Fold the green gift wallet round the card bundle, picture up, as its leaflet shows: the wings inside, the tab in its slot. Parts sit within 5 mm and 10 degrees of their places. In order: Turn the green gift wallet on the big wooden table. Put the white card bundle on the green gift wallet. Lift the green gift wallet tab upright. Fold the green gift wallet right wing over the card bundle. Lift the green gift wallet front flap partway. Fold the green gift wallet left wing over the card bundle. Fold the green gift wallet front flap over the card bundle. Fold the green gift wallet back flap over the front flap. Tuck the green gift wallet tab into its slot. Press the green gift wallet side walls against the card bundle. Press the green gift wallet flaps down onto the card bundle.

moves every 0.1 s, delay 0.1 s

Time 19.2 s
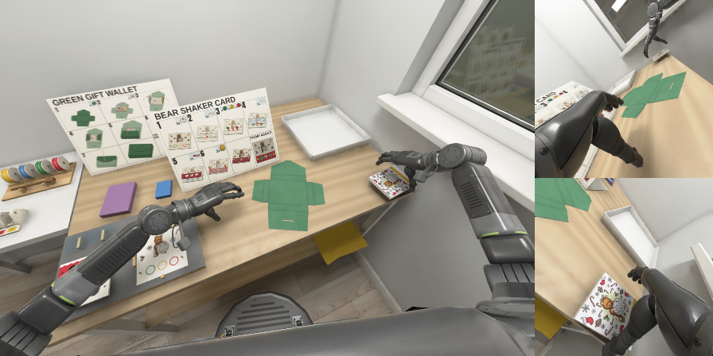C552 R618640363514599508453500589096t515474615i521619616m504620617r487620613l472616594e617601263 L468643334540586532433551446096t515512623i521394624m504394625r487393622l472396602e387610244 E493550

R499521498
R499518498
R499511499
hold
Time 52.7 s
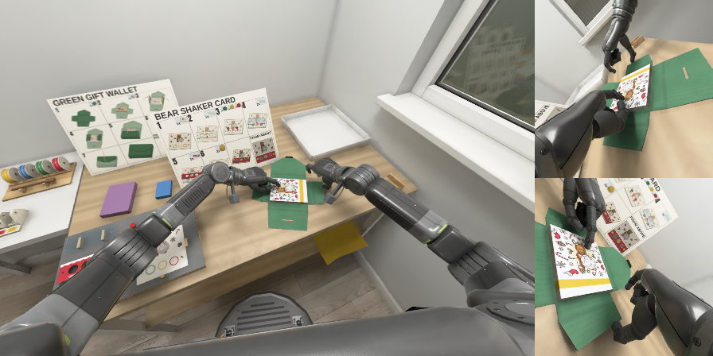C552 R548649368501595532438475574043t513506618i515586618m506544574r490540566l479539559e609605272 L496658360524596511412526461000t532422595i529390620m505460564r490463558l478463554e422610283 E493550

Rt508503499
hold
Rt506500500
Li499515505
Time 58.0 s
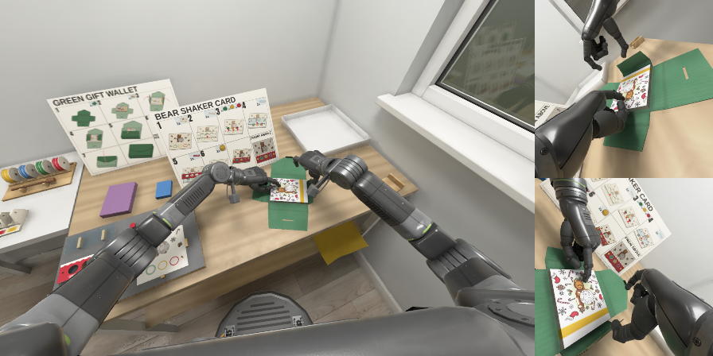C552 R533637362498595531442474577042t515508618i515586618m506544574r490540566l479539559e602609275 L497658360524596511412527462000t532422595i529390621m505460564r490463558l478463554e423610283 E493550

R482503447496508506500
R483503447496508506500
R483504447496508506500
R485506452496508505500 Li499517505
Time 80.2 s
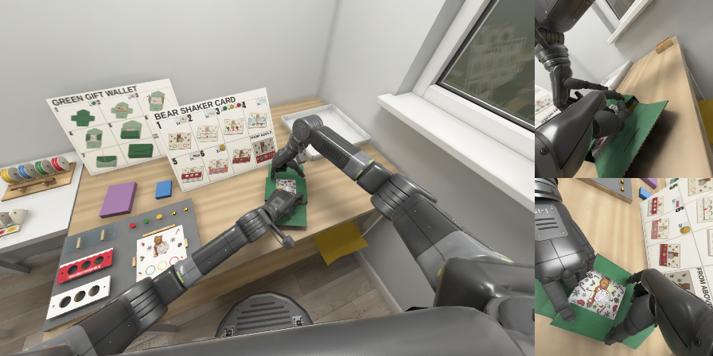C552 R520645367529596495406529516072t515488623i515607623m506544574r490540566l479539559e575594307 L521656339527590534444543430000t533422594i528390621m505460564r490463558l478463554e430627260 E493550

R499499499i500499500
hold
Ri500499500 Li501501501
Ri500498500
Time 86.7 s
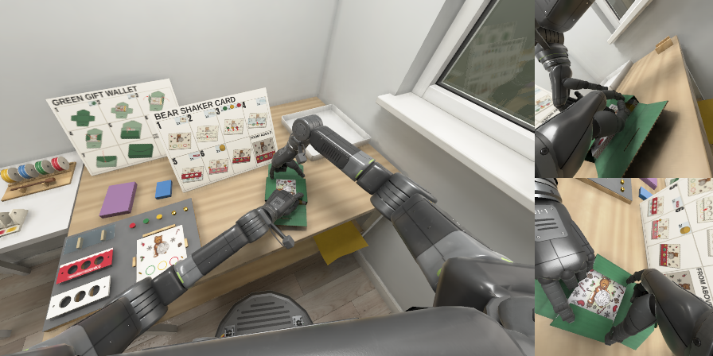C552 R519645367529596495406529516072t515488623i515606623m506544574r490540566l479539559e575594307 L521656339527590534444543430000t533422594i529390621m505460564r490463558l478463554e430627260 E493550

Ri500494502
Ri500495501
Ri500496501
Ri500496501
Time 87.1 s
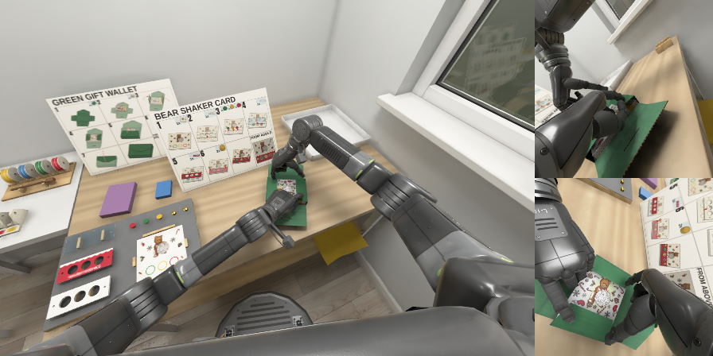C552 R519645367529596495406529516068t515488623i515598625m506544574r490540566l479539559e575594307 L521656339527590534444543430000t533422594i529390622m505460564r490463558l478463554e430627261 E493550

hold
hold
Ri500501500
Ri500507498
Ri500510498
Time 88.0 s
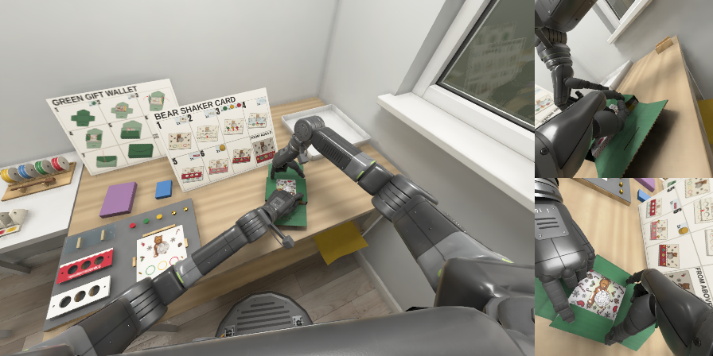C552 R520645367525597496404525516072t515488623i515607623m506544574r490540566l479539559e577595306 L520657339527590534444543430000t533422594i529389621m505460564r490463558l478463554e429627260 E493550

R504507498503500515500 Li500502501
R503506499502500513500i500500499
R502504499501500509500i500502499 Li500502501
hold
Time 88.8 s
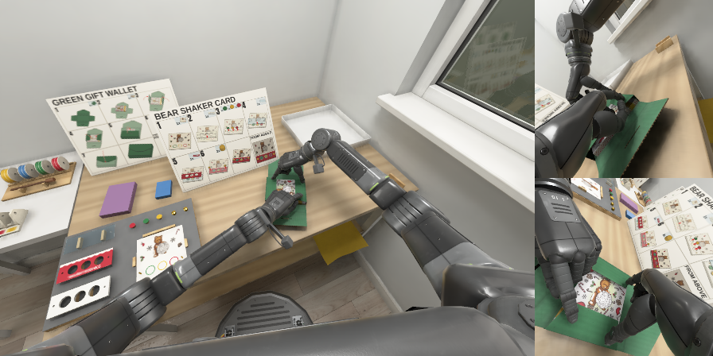C552 R520649367501600500401501516071t515488623i515604624m506544574r490540566l479539559e582601300 L520657339527590534444543430000t533422594i529390621m505460564r490463558l478463554e429627260 E493550

hold
hold
hold
hold
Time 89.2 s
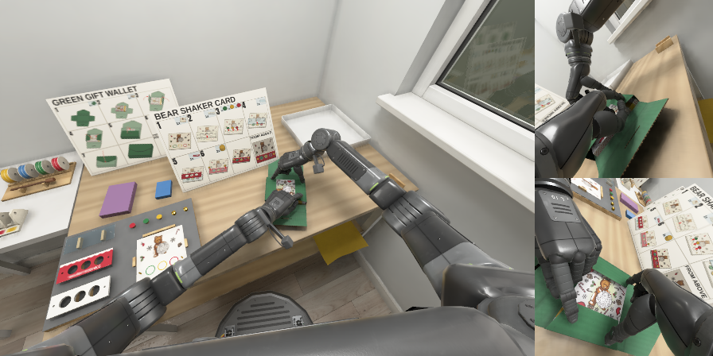C552 R520649367501600500401501516072t515488623i515605624m506544574r490540566l479539559e582601300 L520657339527590534444543430000t533422594i529390621m505460564r490463558l478463554e429627260 E493550

hold
R499499499501500501500
R499500499501500502500 L499498499
L500491494
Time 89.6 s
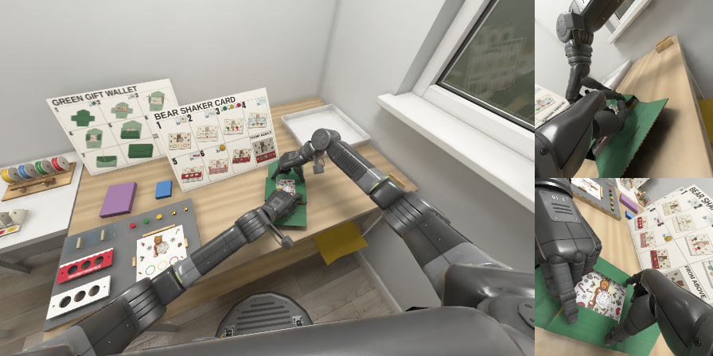C552 R520649367500600500401500516072t515488623i515606624m506544574r490540566l479539559e583601300 L520657339527590534444543430000t533422594i529390621m505460564r490463558l478463554e429627260 E493550

L501484487499500501500
L498484472497498502500i500499500e494503490
L494489459495497503500e493507478
L491493449495495504500e495510468
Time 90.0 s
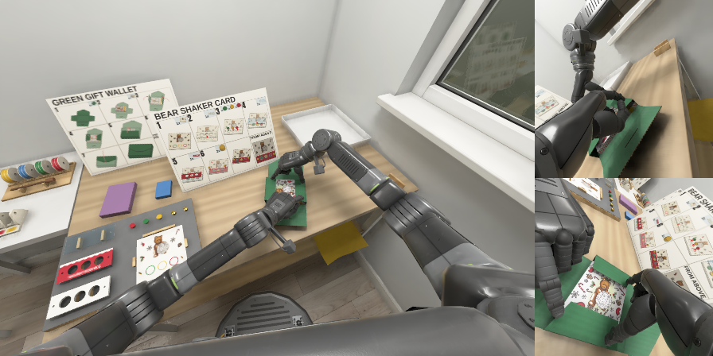C552 R520649367499600500401499516072t515488623i515606624m506544574r490540566l479539559e583601299 L519652332524591532444540427000t533422594i529391622m505460564r490463558l478463554e428627259 E493550

L490494446494495504500
L490496446495494504500
L490501450496495503500
L493512465500496500500
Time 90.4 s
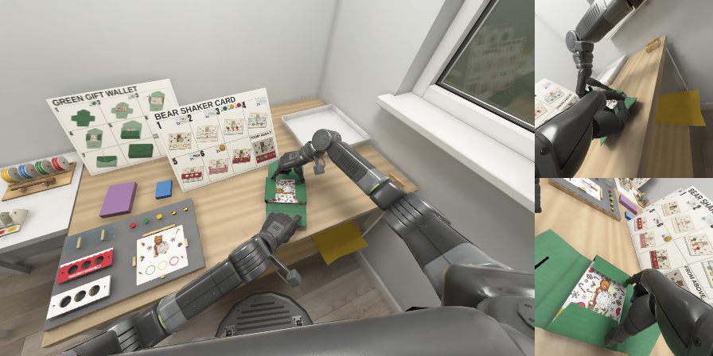C552 R520649367499600500401499516072t515488623i515606624m506544574r490540566l479539559e583601300 L515650311518595527448532421000t533422594i529390622m505460564r490463558l478463554e426631245 E493550

L496523481504498498500
Ri501503499 L499527493506499497500
L500523500506500496500
L500513510504500497500e498500499
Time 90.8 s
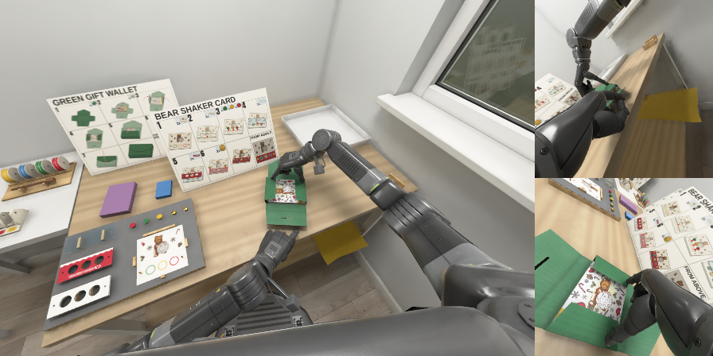C552 R520649367499600500401499516073t515487623i515606623m506544574r490540566l479539559e583601300 L514659304519593532451538421000t533422594i529390622m505460564r490463558l478463554e424632232 E493550

Rt501501500 L500503517e500499514
L501490522
L501482521
Ri499500500 L501478521
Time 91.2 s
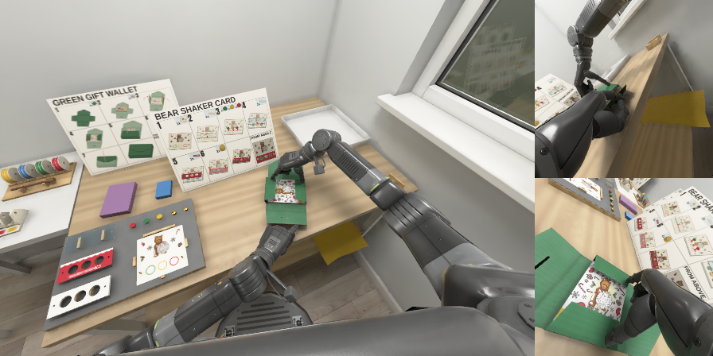C552 R520649367499600500401499516073t515488623i516608623m506544574r490540566l479539559e583601300 L515659311521591535452541422000t533422594i529390622m505460564r490463558l478463554e424632235 E493550

Rt501501500 L501477521i500499499
Ri499499500 L501478522
Rt502502500 L502480524
Rt502504501i500499501 L503485526
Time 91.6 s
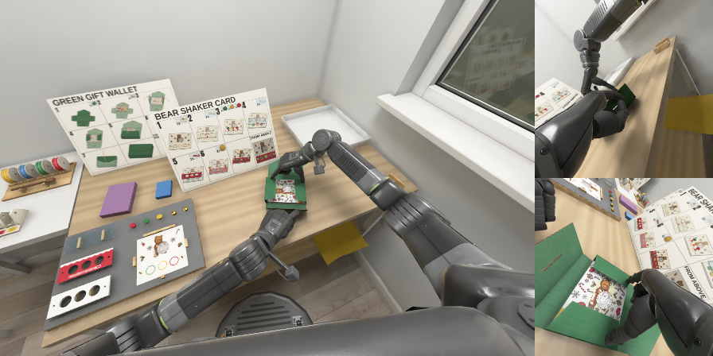C552 R520649367499600500401499516072t515488622i515607623m506544574r490540566l479539559e583601300 L515650320521591535452541422000t533422594i529391622m505460564r490463558l478463554e425631244 E493550

L503490528
Ri500498501 L503497530
L503502530i500498499e506494523
L503509527e505494519
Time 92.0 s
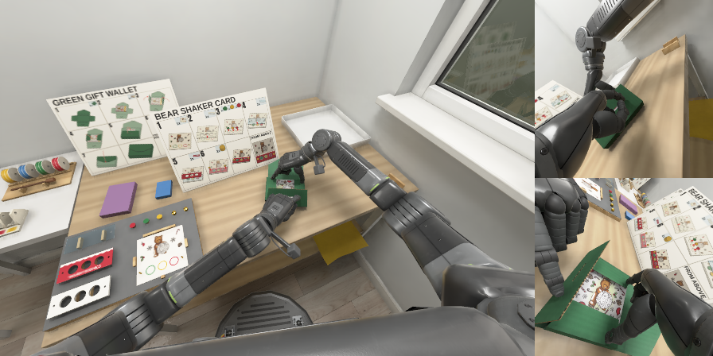C552 R520649367499600500401499516069t516490623i515605624m506544574r490540566l479539559e583601300 L517648331521591535452541422000t533422594i529390621m505460564r490463558l478463554e429629254 E493550

L503514523
L501518515
L499520508
L499517502
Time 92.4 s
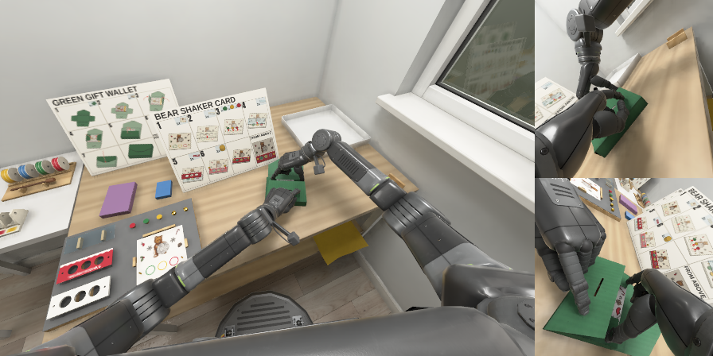C552 R520649367499600500401499516069t516491623i515605624m506544574r490540566l479539559e583601299 L518654340521591535452541422000t533422594i529388620m505460564r490463558l478463554e431627260 E493550

Ri500501500 L499513500i500501501
L499508499
Rt500501500
Li500504502
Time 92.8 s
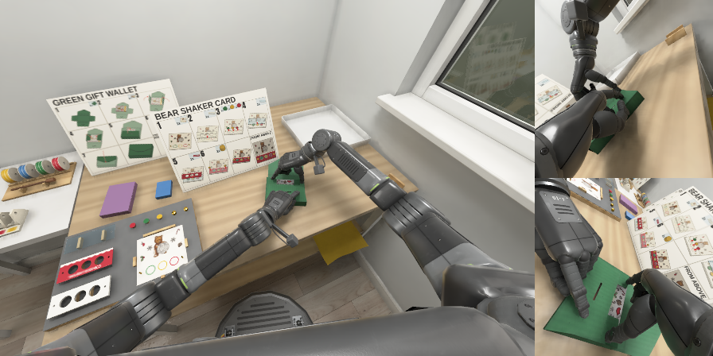C552 R520649367500600500401499516068t516491623i515605624m506544574r490540566l479539559e583601300 L518658340522591535452542423000t533422594i529385619m505460564r490463558l478463554e432628259 E493550

Li500506503
hold
Li500507503
Li500509504
Li500510504
hold
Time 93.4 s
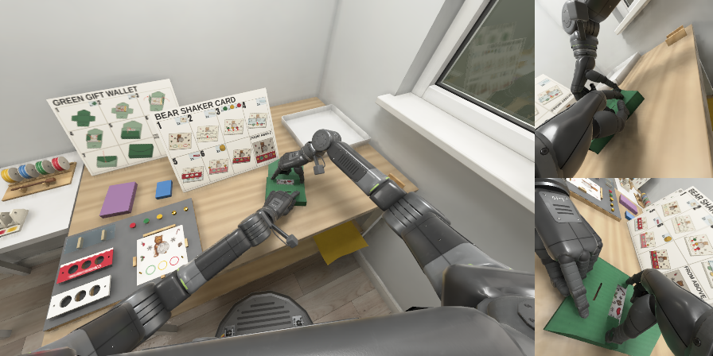C552 R520649367500600500401499516068t516491623i515605624m506544574r490540566l479539559e583601300 L518658340522591536452542423000t533422594i529386620m505460564r490463558l478463554e432628258 E493550

Li499510503
Li499511503
L499504499
hold
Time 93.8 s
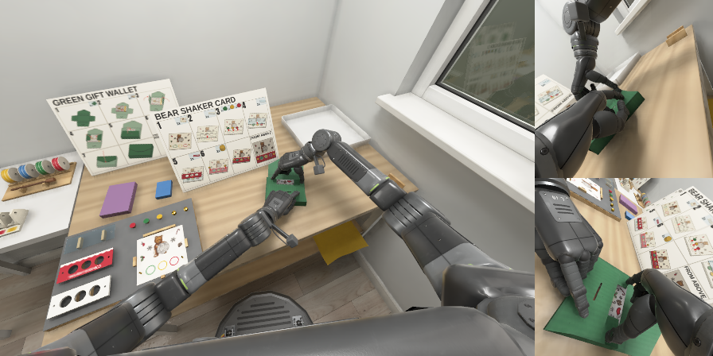C552 R520649367499600500401499516068t516491623i515605624m506544574r490540566l479539559e583601300 L518657341523591536453543423000t533422594i529387620m505460564r490463558l478463554e432628258 E493550

Li500511504
hold
Li500512504
hold
Li499513504
hold
Li499513504
Li499513505
Li499514505
hold
Li500513504
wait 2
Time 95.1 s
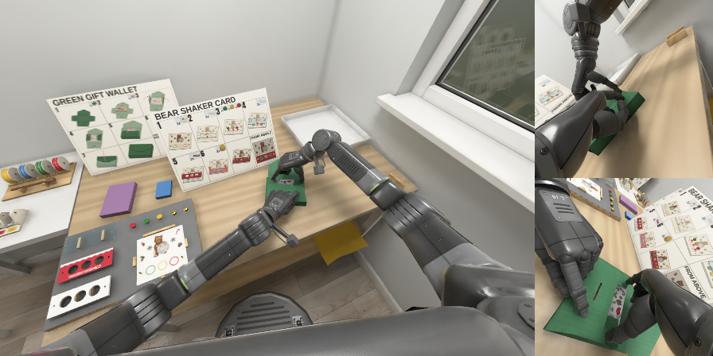C552 R520649367499600500401499516068t516491623i515604624m506544574r490540566l479539559e583601300 L518657341523590536453543423000t533422594i529389621m505460564r490463558l478463554e432628258 E493550

hold
Rt499501500
hold
hold
hold
Li499513503
hold
Li499513503
Li499514504
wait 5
Li499515504
Li499515505
Rt500501500
hold
hold
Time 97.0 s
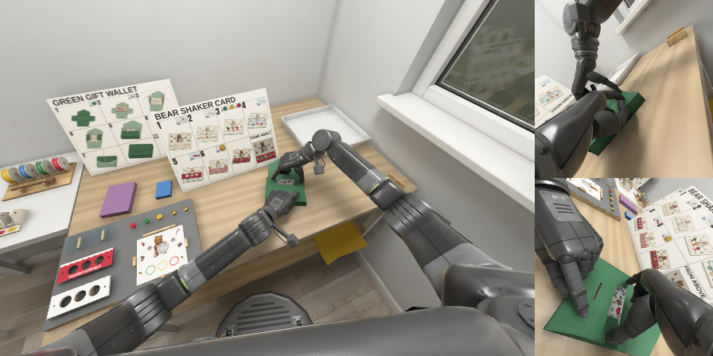C552 R520649367500600500401499516067t516492623i515604624m506544574r490540566l479539559e583601300 L518657341523590536453543423000t533422594i529390621m505460564r490463558l478463554e432628258 E493550

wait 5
Li499514504
hold
hold
Li499514503
hold
hold
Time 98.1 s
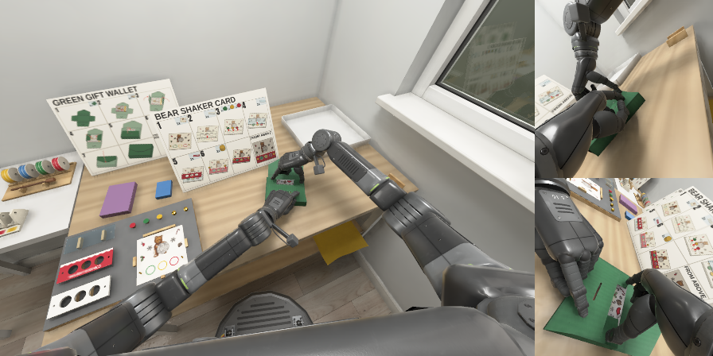C552 R520649367499600500401499516067t516492623i515604624m506544574r490540566l479539559e583601300 L518657341523590536453543423000t533422594i529390621m505460564r490463558l478463554e432628258 E493550

Li499514504
Li499515504
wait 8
Li498515505
Rt499500500
hold
Li499515504
hold
Li499514504
hold
hold
hold
Li500514503
hold
hold
hold
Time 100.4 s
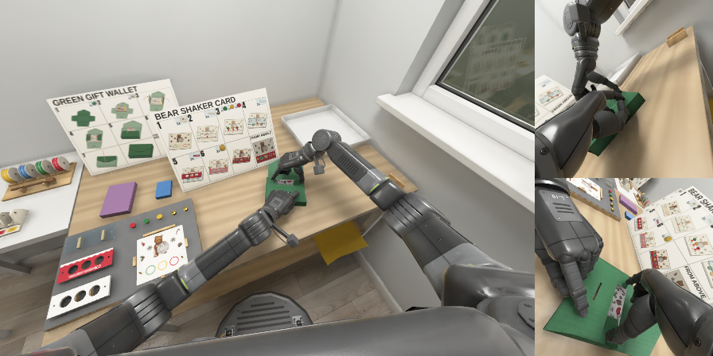C552 R520649367499600500401499516067t516492623i515604624m506544574r490540566l479539559e583601300 L518657341523590536453543423000t533422594i529390621m505460564r490463558l478463554e432628258 E493550

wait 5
Rt500500499 Li499513504
hold
hold
hold
Rt500500501 Li498514504
Rt500498501
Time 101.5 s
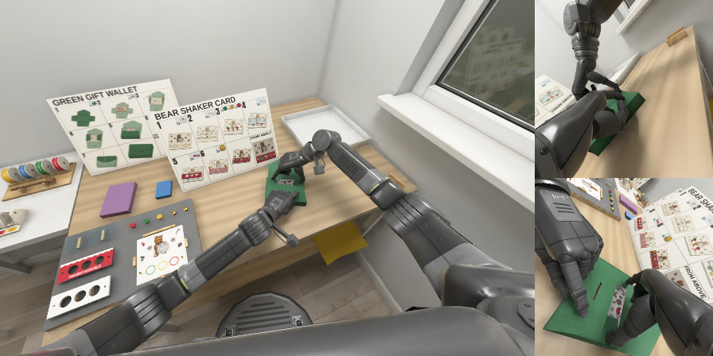C552 R520649367499600500401499516068t516491622i515604624m506544574r490540566l479539559e583601299 L518657341523590536453543423000t533422594i529390621m505460564r490463558l478463554e432628258 E493550

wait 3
Rt500501500
hold
hold
Rt500502500 Li499514504
hold
Rt500501500
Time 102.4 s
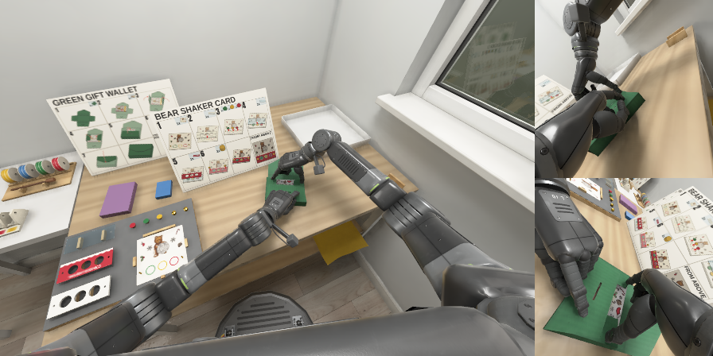C552 R520649367499600500401499516068t516492623i515604624m506544574r490540566l479539559e583601300 L518657341523590536453543423000t533422594i529390622m505460564r490463558l478463554e432628258 E493550

hold
hold
Li500514505
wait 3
Li499515504
hold
hold
Li499514503
hold
Li499512503
hold
R500500500 L498504498
R500501500 L498502498
R501501500 L498501498
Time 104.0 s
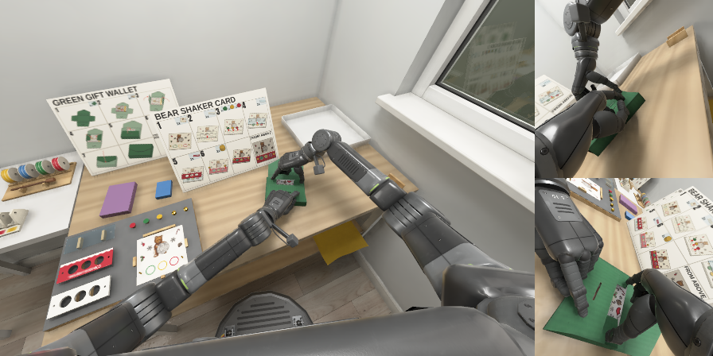C552 R520649367499600500401499516067t516492623i515604624m506544574r490540566l479539559e583601300 L518657341523590536453543423000t533422594i529391622m505460564r490463558l478463554e432628258 E493550

R502501499 Li499512503
R503501499 L498502499
R504501499t499500500
Li498509502
